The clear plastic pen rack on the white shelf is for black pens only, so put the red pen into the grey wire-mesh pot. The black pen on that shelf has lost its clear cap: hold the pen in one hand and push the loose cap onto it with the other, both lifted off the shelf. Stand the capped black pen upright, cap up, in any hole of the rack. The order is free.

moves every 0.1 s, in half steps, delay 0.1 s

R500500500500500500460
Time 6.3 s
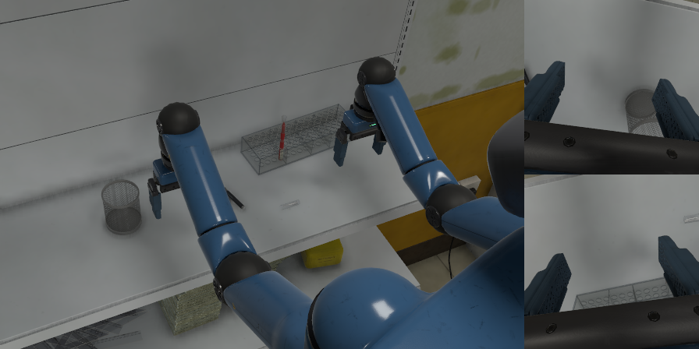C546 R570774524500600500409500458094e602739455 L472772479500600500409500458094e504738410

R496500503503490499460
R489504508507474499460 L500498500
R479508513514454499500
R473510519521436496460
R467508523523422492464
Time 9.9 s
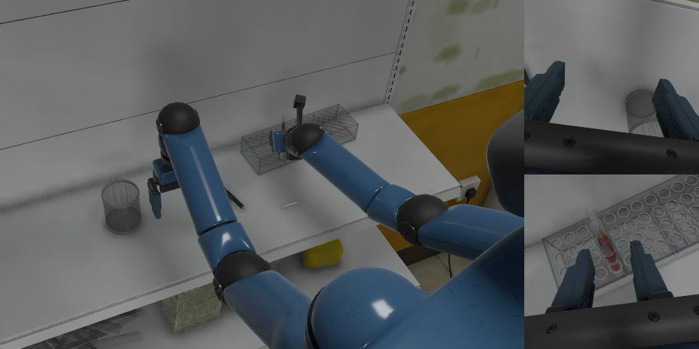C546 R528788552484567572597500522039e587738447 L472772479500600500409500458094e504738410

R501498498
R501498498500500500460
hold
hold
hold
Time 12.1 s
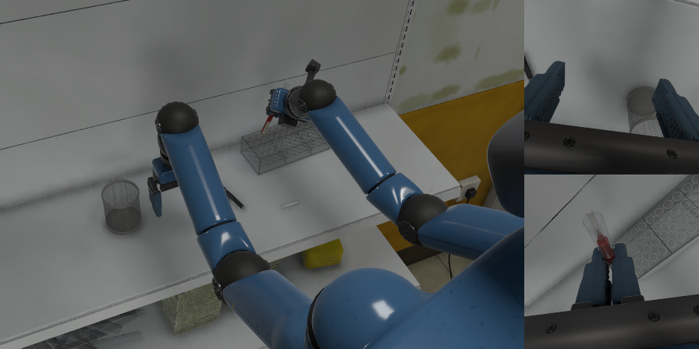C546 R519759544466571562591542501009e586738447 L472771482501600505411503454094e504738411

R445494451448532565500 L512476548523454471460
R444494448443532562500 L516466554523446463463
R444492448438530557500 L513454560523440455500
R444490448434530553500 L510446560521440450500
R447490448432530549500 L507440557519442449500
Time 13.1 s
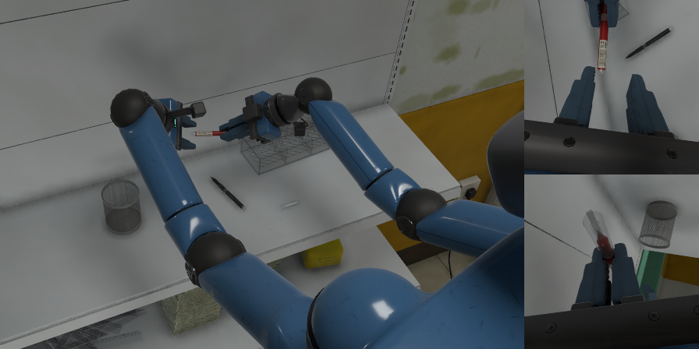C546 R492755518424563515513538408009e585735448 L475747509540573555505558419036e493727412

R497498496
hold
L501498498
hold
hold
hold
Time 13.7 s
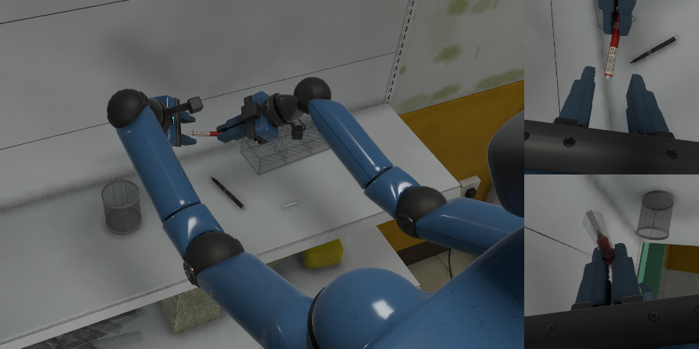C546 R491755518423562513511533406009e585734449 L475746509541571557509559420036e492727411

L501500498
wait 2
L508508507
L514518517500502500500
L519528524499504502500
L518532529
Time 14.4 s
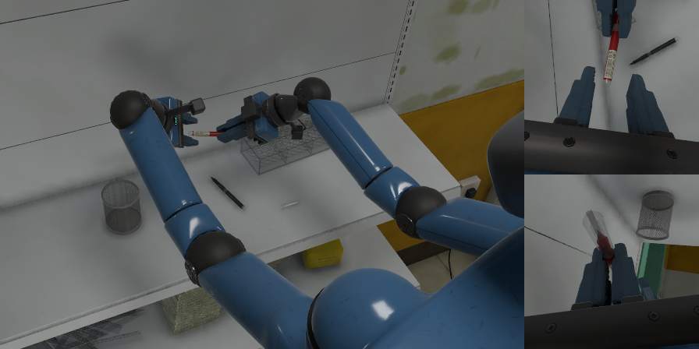C546 R491755518423562513511533406009e585734449 L476748511542571556508559420036e493726412

L516528525500502500500
L513520518500502500500
L506508510
hold
hold
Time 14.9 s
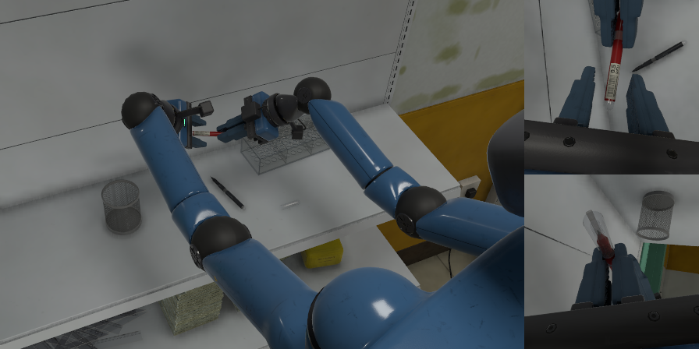C546 R491755518423562513511533406009e585734449 L480754517543572555506558419036e494722415

L501498498500500500464
hold
L500500500
hold
hold
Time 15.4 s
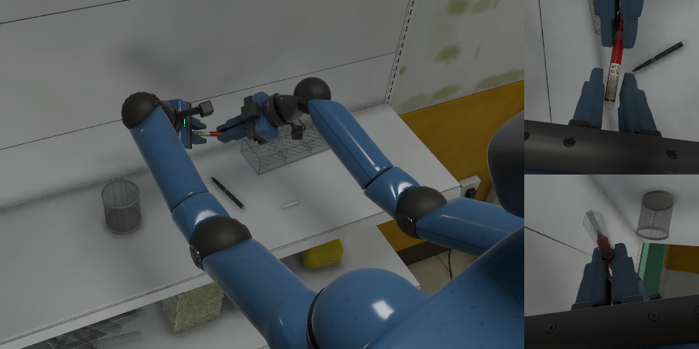C546 R491755518423562513511533406009e585734449 L480754517543572555506558419013e494722415

hold
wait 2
R501500498500500500523 L501498498
R503498499
R516488495
R533476493497502501535
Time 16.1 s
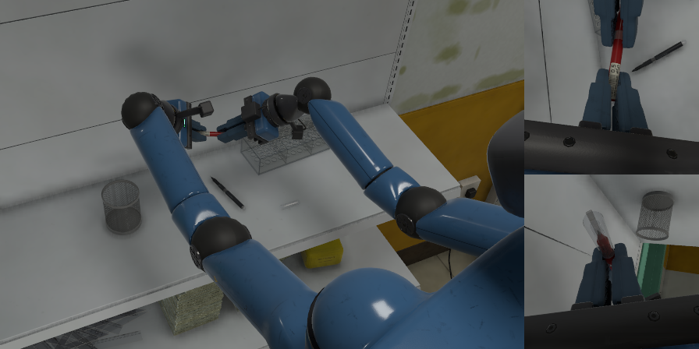C546 R491755517423563513511533406009e585734449 L480754517543572555506558419009e494722415

R556472490481512501500
R565480490467522502500 L499498497
R542490494474518502500 L492488489501500503500
R517500498484510500500 L480478482501500507500
R515518497463524500500 L453478478501502523500
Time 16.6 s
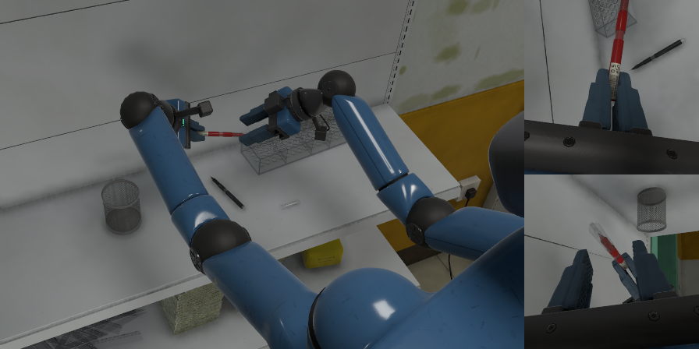C546 R503750516424564512499517401044e591740448 L479753515542572555505559419009e494723415

R529534498436546501500 L427484475502506542500
R536542497425558499500 L414492477501508556500
R539542499423560498500 L412496481499510564500
R540544497424562497500 L410498480494510568500
R542542498425562495500 L408498481490510568500
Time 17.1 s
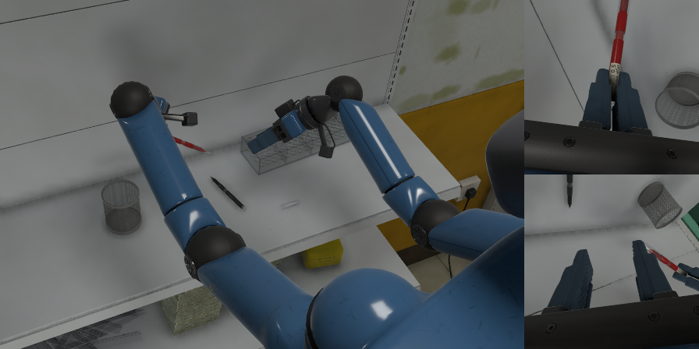C546 R511760516428570505455459421044e594742448 L458750509509584553473554420009e492725413

R539542499428564494500 L408496481485510565500
R536542497429566492500 L409492479481512563500
R536544497429566492500 L415494480481510558500
R538542498430566491500 L425494483481508551500
R538540498431568489500 L445496488483506539500
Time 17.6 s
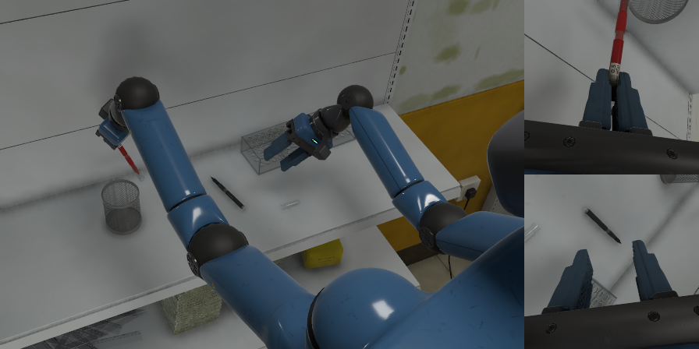C546 R522772515434575497425434501044e599745449 L433749503464584541444516419009e493724414

R539540499433570485500 L465494492488504525500
R540542497434570484500 L484496496495502513500
R539542496435570485500
R535540499441568483500 L501500498499500502500
R533536498446562482500
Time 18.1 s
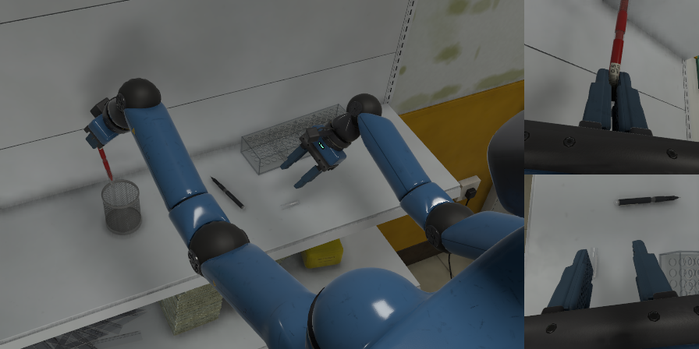C546 R533784515441580489447471580044e602746450 L426748502452580536440500420009e493723414

R526526498459546487500
R516516500474530493500 L500500500
R507506499487516495500
R503500499
hold
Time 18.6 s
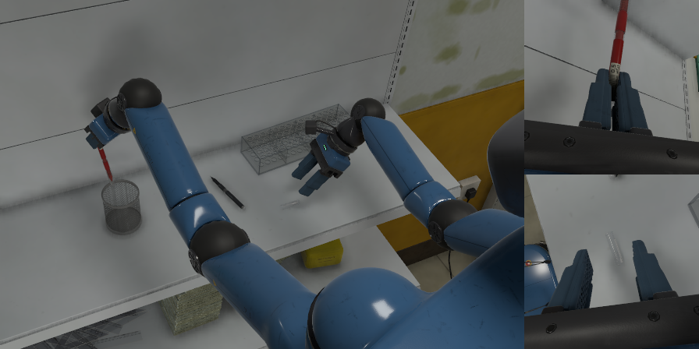C546 R537789515445582485474500597044e604745451 L426748502452580536440500420009e494723414

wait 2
L512512500
L521528503
L518552501
L510570499
L504578497
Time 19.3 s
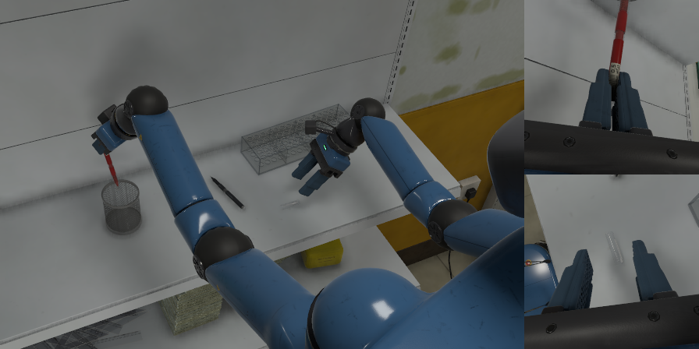C546 R537789515445582485474500596044e604745451 L429754502452580536440500420009e496727413

L502574497
L506564494
L507550495
L508538493
L507526495
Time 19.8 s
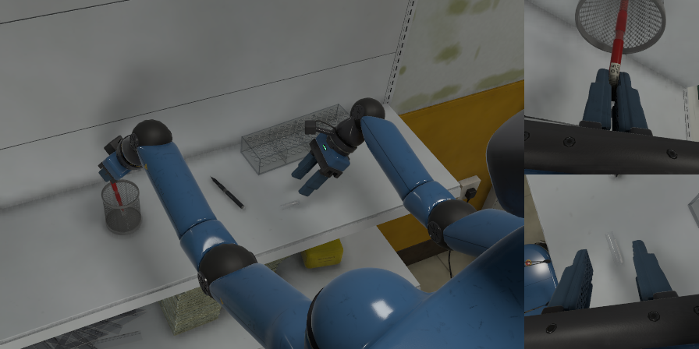C546 R537789515445582485474500596044e604745451 L431773501452580536440500420009e498734410

L506514497
hold
L500500500
hold
L500500500500500500519
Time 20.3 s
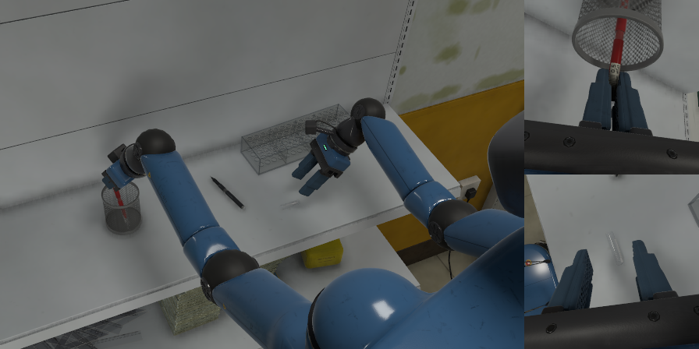C546 R537789515445582485474500596044e604745451 L432777501451580536440500420009e499736410

L501498498
L502496497
L508484493
L517468486
L531450481
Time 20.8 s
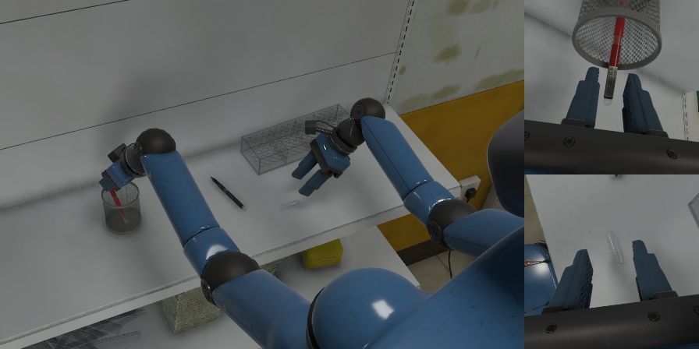C546 R537789515445582485474500596044e604745451 L432775500452580536440500420028e499737409

L547442481500502500516
L570470493500506500500
L588506510502512501500
L594532520502514501500
L594540525500512500500
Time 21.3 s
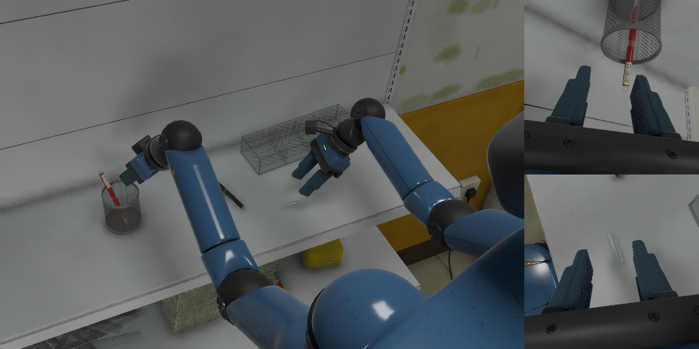C546 R537789515445582485474500596044e604745451 L448767498453579539436500423044e507745406

L594542525500512500500
L592540524502514501500
L593540522502514501500
L593540522502514501500
L595542523502514501500
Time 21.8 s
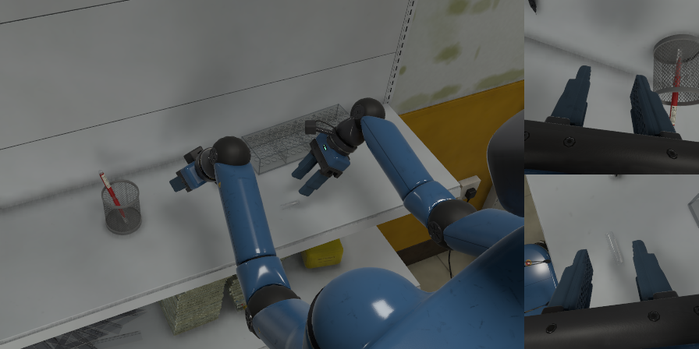C546 R537789515445582485474500596044e604745451 L474779505458578546427500432044e519752403

L592540524503514502500
L586536523503512502500
L574534519501510503500
L557524513500508500500
L536516509500506500500
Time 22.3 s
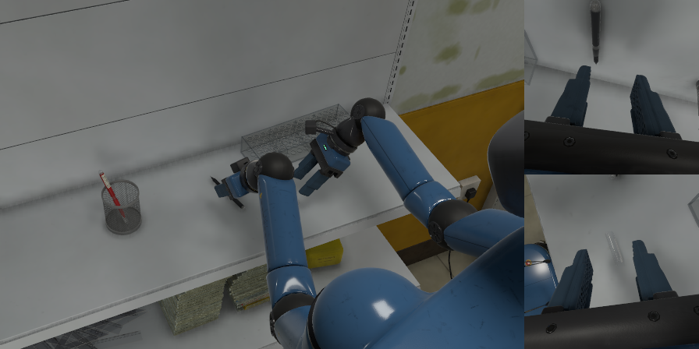C546 R537789515445582485474500596044e604745451 L498789511462577552420500441044e529755402

L519508504
hold
hold
hold
hold
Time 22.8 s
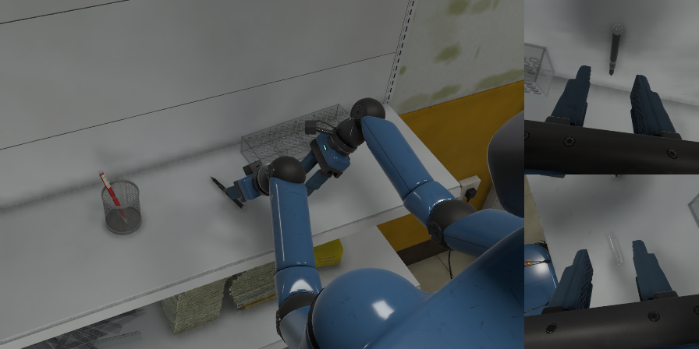C546 R537789515445582485474500596044e604745451 L503792512463577552418500443044e531755402

R493516496 L491510511
R483536493 L481524526
R477554492 L470540538
R475560495500502500500 L467550543
R480554496 L476546530
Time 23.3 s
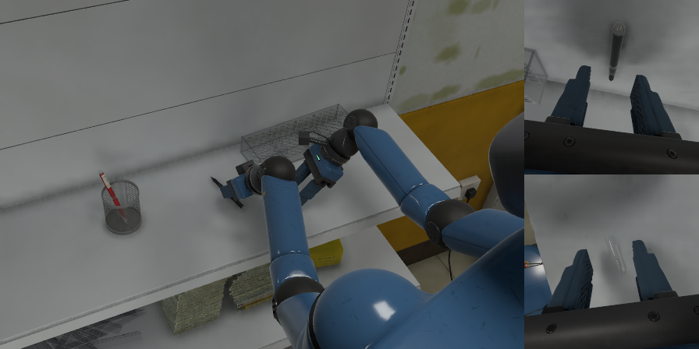C546 R534798513445582485474500597044e602744451 L498798519463577552418499443044e529750407

R489538496 L490536513
R497516496 L498518503
R501504498 L501504498
R501504498 L498504499500500500500
R501504498500500500460 L497504501500500500460
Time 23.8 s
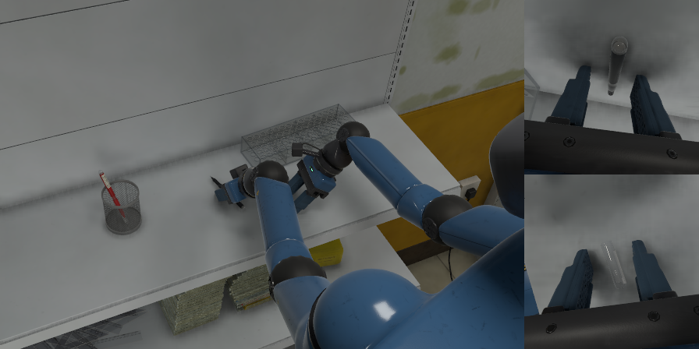C546 R531805513444582485474500597044e600742452 L496804522463576553418500443044e527743413

R500504500500500500460 L498504499500500500460
R500504500498500499460 L498504499500500500460
hold
R500504500501500498460 L499504502500500500470
R500504500501500498473
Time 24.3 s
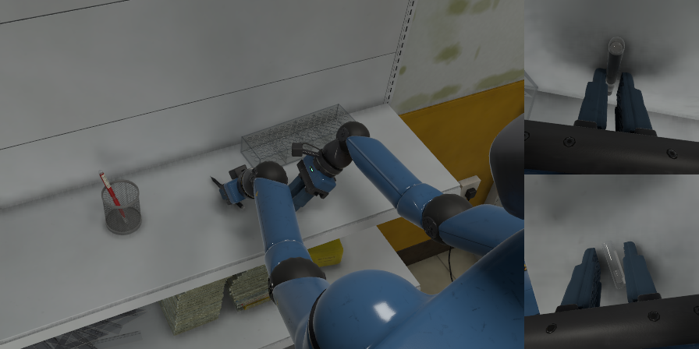C546 R531805513445582485474500597020e600742452 L495804521463576553418500443010e527743413

hold
hold
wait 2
R500482500 L502480501
R502456501502496501500 L505454496500504500500
R504428509511484509500 L519430490500518500500
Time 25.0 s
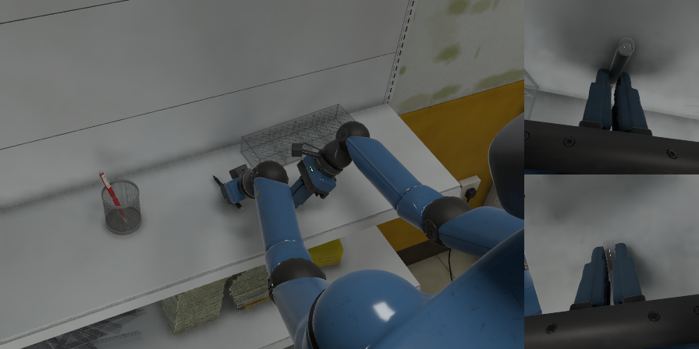C546 R532803512445582485475500597010e601744451 L496803522463576553418500443009e527744412

R508412518522470514500 L536420481503536499500
R511418529536452522500 L557428472505554498500
R513434542549438532500 L572446465509570500500
R517444551556434536500 L578458463514576503500
R517448551559436533500 L579462466519576504500
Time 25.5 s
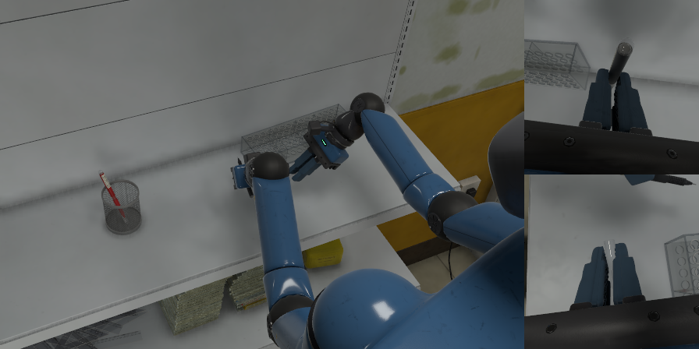C546 R534783519436576486446469578010e604741455 L508785516487574566402501479009e527757400

R517452548560442531500 L578462470523570504500
R517456544559450530500 L573462476526564503500
R512464532546462524500 L556470494520544502500
R507474520532474516500 L535480515511520501500
R505486512517488507500 L518490517
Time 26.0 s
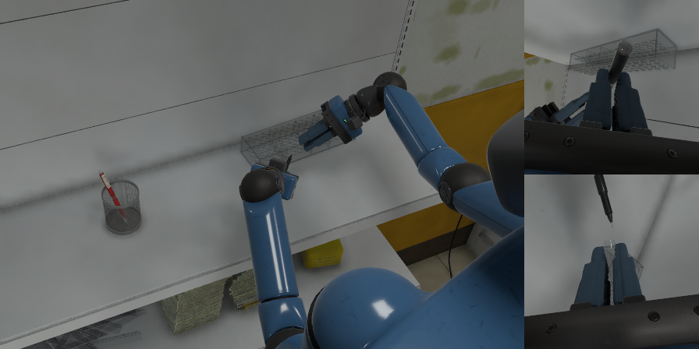C546 R538771531423563486436425517010e608731463 L527775509527561575407495537009e526763390

R502498505505496503500 L505496507500502500500
hold
hold
hold
hold
